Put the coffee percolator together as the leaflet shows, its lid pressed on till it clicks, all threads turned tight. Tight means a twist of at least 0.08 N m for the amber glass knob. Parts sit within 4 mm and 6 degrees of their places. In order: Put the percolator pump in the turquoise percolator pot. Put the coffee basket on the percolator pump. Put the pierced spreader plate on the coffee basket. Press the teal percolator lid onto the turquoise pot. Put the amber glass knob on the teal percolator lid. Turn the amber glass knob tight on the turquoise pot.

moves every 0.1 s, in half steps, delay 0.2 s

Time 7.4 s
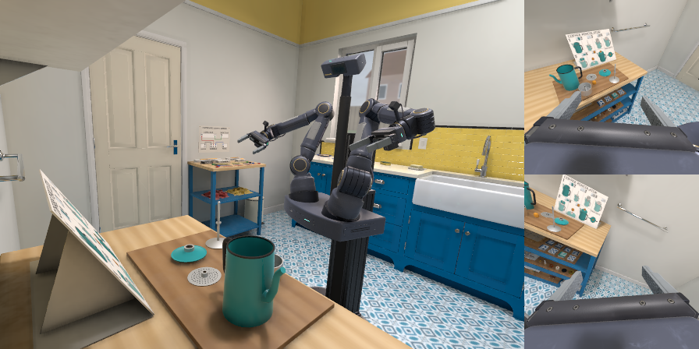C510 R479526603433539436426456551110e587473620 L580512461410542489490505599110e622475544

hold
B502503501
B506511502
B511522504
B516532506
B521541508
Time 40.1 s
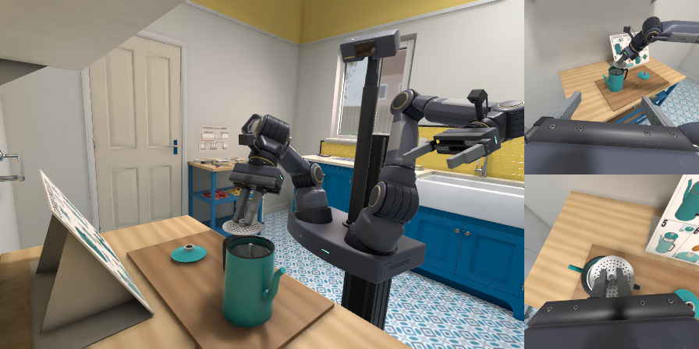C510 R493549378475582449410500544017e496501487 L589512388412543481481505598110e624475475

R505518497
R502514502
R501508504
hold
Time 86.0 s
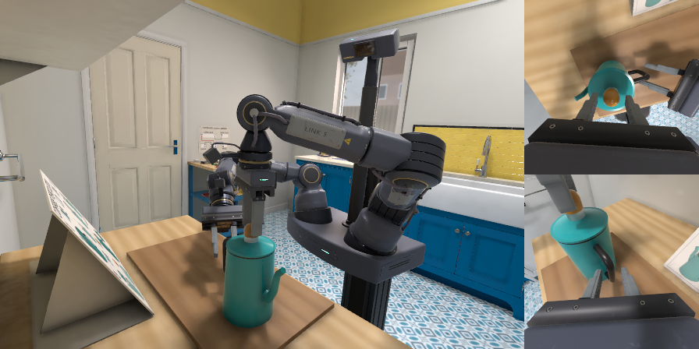C510 R481573396518558420402504480034e469535523 L497548377500600500465500594050e573508374

R486452567 L546442528e534462512
R492466545 L553450532
R496480526 L548462527
L533474520
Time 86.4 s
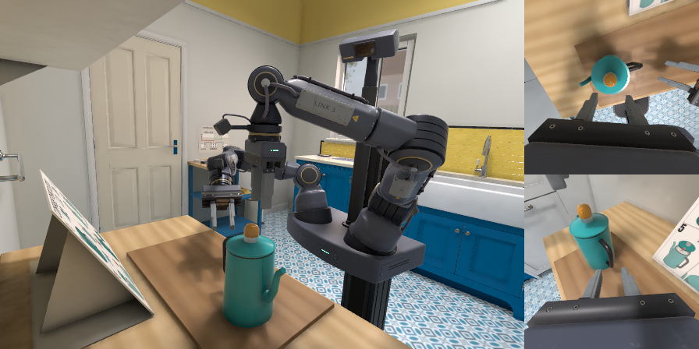C510 R478562411518557420402503480034e470532537 L504535381500600499465500594050e580499377

L518486511
L507494505
L504498503
hold
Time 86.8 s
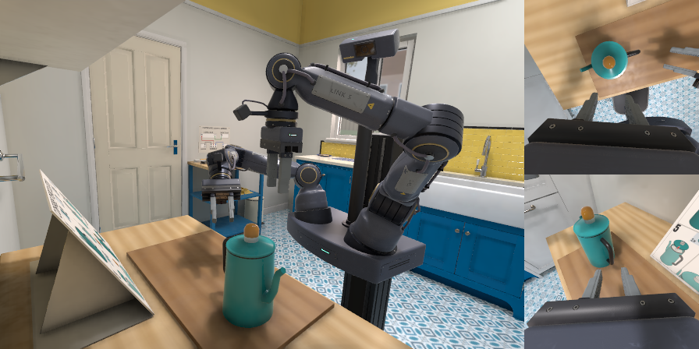C510 R477561413518558420402503480034e470532538 L510531385500600499465501594050e584497377

hold
hold
hold
hold
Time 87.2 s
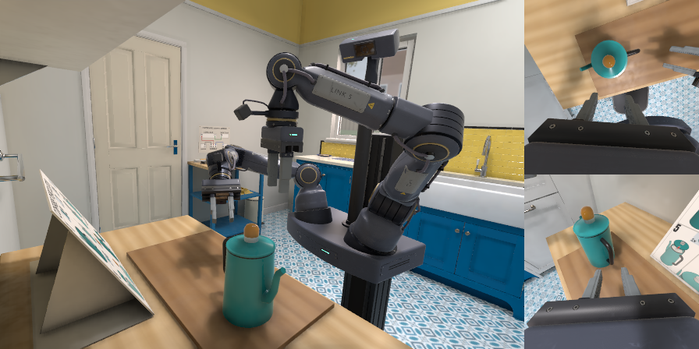C510 R477561413518558420402504480034e470532538 L510531385500600500465500594050e584497377

hold
hold
hold
hold
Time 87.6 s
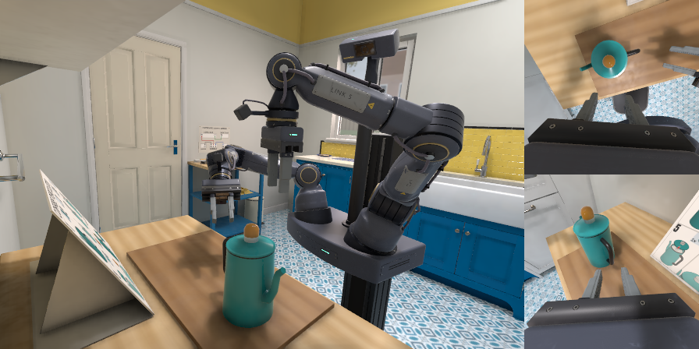C510 R477561412518558420402504480034e470532538 L510531385500600500465500594050e584497377

done
